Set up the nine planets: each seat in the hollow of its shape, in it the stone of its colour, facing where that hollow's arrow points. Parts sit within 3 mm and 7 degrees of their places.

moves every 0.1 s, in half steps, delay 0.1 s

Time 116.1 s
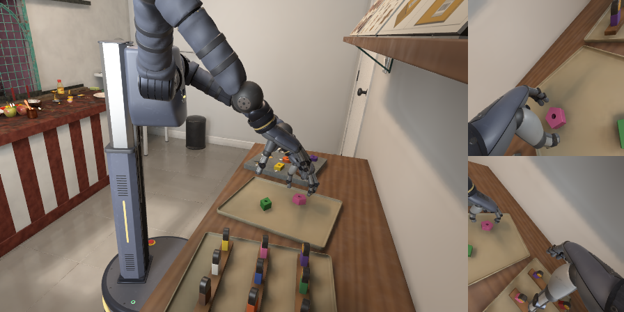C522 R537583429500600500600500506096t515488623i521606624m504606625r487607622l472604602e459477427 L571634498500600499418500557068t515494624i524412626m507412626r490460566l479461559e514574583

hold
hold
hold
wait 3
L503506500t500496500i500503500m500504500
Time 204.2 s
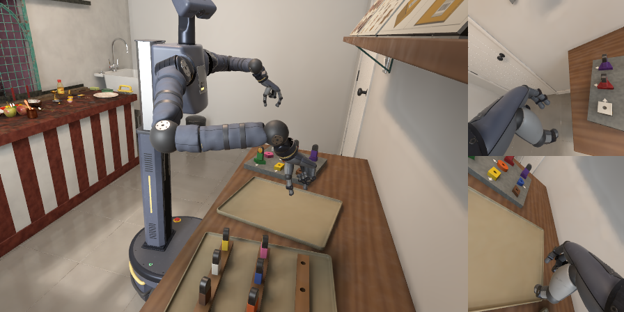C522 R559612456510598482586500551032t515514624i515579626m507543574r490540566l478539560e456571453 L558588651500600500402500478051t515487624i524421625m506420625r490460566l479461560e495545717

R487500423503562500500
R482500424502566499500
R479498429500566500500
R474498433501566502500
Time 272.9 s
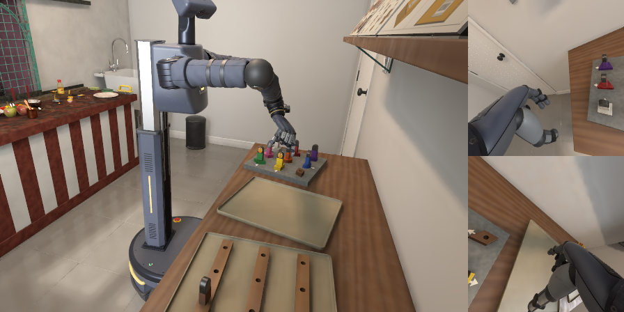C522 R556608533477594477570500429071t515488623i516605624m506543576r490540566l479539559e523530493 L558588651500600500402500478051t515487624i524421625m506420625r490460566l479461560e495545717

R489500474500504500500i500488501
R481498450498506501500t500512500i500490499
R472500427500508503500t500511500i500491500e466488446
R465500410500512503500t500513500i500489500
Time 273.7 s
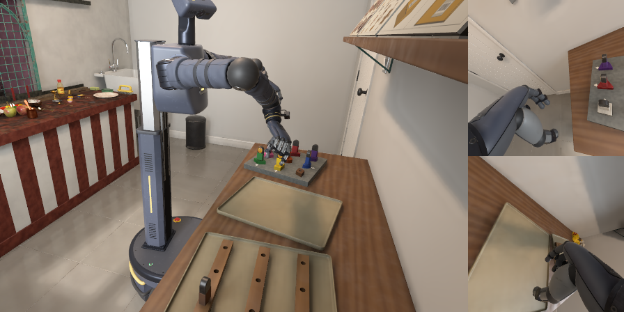C522 R545608506473594479561500421038t515510624i515582625m506544574r490540566l479539559e508529472 L558588651500600500402500478051t515487624i524421625m506420625r490460566l479461560e495545717

R461500400498512504500t500504500i500495500m500500501r500500501e426498442
R461500400498512501500t499500500i500501500e418500443
R461498400498514501500t500499500i500501500e418502451
R461498400497514502500e417506456
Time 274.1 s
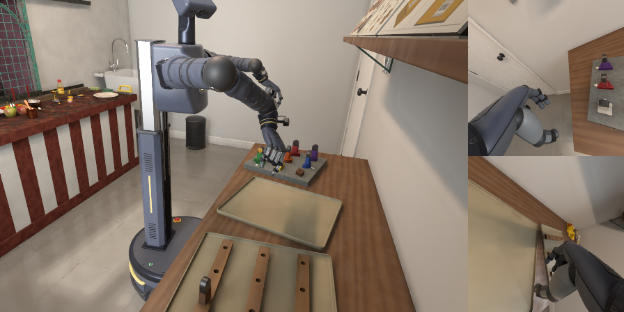C522 R535608481469593481552500414030t515515624i515578626m506544575r490540566l479539559e486528456 L558588651500600500402500478051t515487624i524421625m506420625r490460566l479461560e495545717

R461500400497512502500t500499500e412518460
R461506400498512501500e411526465
R461510400498512501500e414532473
R463520404498512501500e424532480
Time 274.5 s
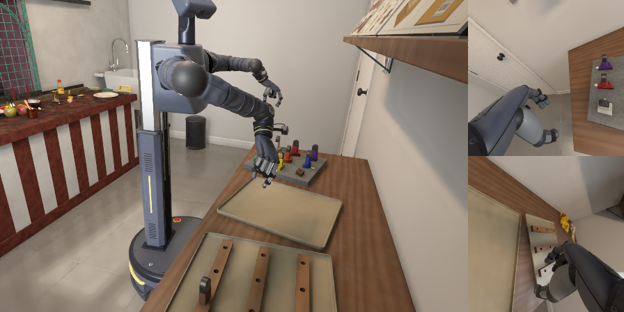C522 R527608462466593484544500410032t515514624i515579626m506544574r490540566l479539559e472531449 L558588651500600500402500478051t515487624i524421625m506420625r490460566l479461560e495545717

R464530405500512503500
R464528405498512501500
R462520402497512502500
R461512400497512502500
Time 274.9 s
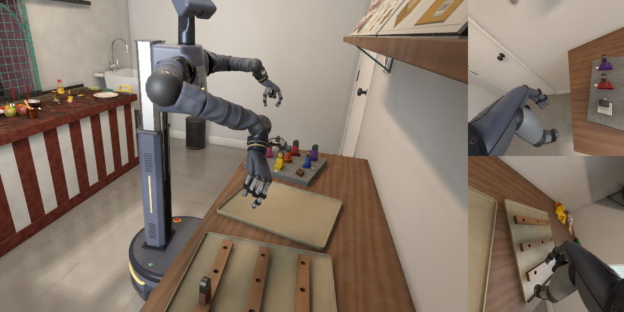C522 R518614438463592487535501406032t515514624i515579626m506544574r490540566l479539559e454537446 L558588651500600500402500478051t515487624i524421625m506420625r490460566l479461560e495545717

R461508400498512501500
R461506400498514501500
R461506400498514501500
R461506400498512501500
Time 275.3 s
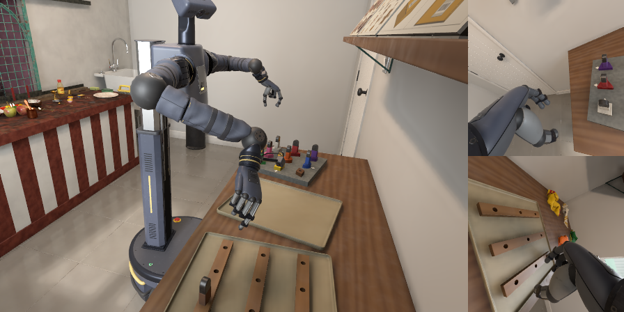C522 R509616415460591490525500403032t515514624i515579626m506544574r490540566l479539559e447539446 L558588651500600500402500478051t515487624i524421625m506420625r490460566l479461560e495545717

R462504402498512501500
R462502402498512501500
R462504402498512501500
R466506408498510501500
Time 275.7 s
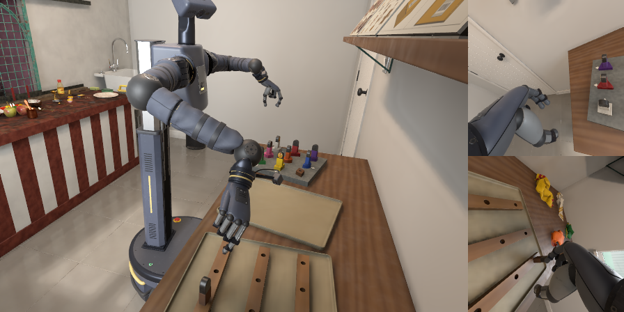C522 R500617393458590494515501401032t515514624i515579626m506544574r490540566l479539559e447540446 L558588651500600500402500478051t515487624i524421625m506420625r490460566l479461560e495545717

R471506422498510501500
R480508445
R491508470498502501500
R496508488498502501500
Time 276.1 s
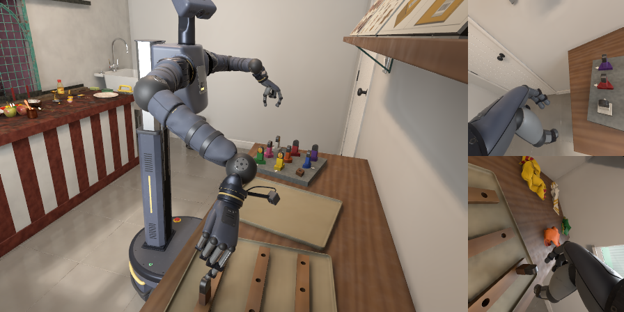C522 R494619378456590496509500400032t515514624i515579626m506544574r490540566l479539559e452541446 L558588651500600500402500478051t515487624i524421625m506420625r490460566l479461560e495545717

R500506497
R500504500
hold
hold
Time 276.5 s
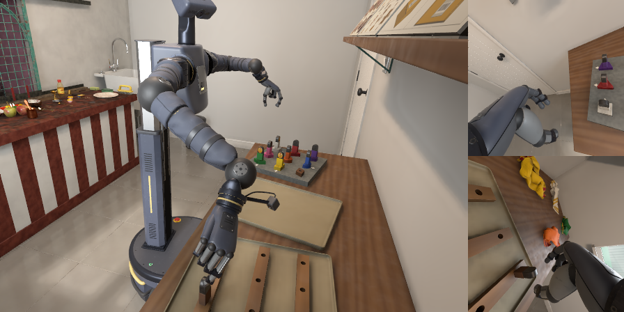C522 R494620377456590496508500400032t515514624i515579626m506544574r490540566l479539559e453541446 L558588651500600500402500478051t515487624i524421625m506420625r490460566l479461560e495545717

hold
hold
R501490502
R501476502
R503456505
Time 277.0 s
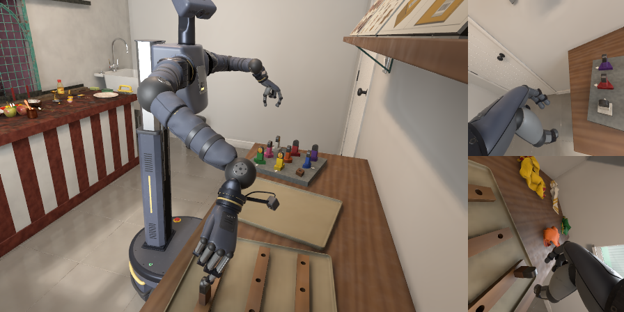C522 R494619377456590496508500400032t515514624i515579626m506544574r490540566l479539559e453541446 L558588651500600500402500478051t515487624i524421625m506420625r490460566l479461560e495545717

R507438513
R515428528
R524430544
R531444557
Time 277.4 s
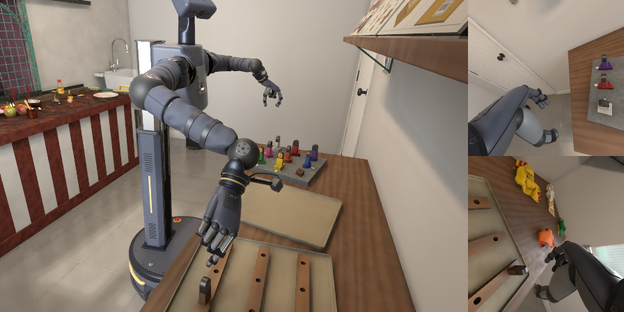C522 R496605382456590496509500400032t515514624i515579626m506544574r490540566l479539559e446539446 L558588651500600500402500478051t515487624i524421625m506420625r490460566l479461560e495545717

R534462562
R534482557
R528496549
R519500533e510494500
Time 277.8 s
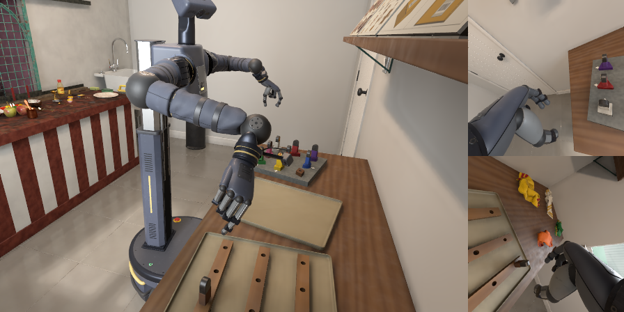C522 R504598394456590496509499400032t515514624i515579626m506544574r490540566l479539559e447538446 L558588651500600500402500478051t515487624i524421625m506420625r490460566l479461560e495545717

R511500519e507494500
Re504496499
hold
R500500500
